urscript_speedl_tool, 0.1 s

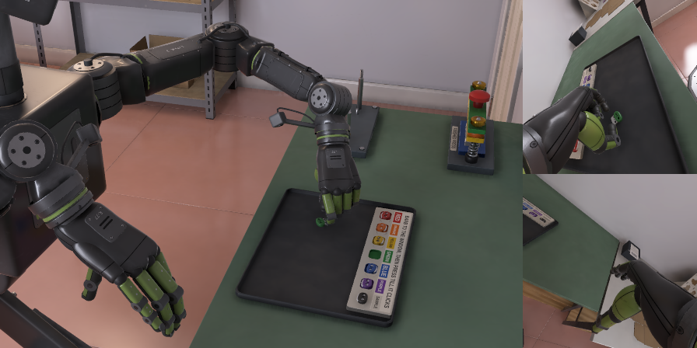R -153 577 658, 0 100 0, 94 0 -33, 96, tips 15 -12 123, 21 106 124, 4 106 125, -13 107 122, -28 104 102. L 126 773 1120, 1 100 -3, -8 3 100, 15, tips 18 -26 106, 17 -68 108, 6 -43 74, -10 -40 66, -21 -39 59. Base. Camera 789, 0 52 86, 100 0 0

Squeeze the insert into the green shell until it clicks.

speedl(in_tool([0.000, 0.000, 0.000, 0.00, 0.00, 0.00]), a=5) # right
rq_move(0) # right
set_thumb([0.000, 0.000, 0.000]) # right
set_index([0.000, 0.000, 0.000]) # right
set_middle([0.000, 0.000, 0.000]) # right
set_ring([0.000, 0.000, 0.000]) # right
set_little([0.000, 0.000, 0.000]) # right
speedl(in_tool([0.008, -0.003, -0.006, 0.01, 0.04, 1.29]), a=5) # left
rq_move(215) # left
set_thumb([0.000, 0.000, 0.000]) # left
set_index([0.000, 0.000, 0.000]) # left
set_middle([0.000, 0.000, 0.000]) # left
set_ring([0.000, 0.000, 0.000]) # left
set_little([0.000, 0.000, 0.000]) # left
set_base([0.000, 0.000, 0.00])
